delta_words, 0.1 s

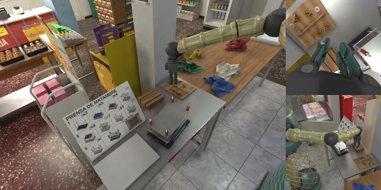R 158 672 839, 8 100 -3, -19 -2 -98, 31. Base. Camera 1722, -5 69 73, 100 8 0

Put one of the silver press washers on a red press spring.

R right 6 down 15 away 36 ccw 9 tipright 1
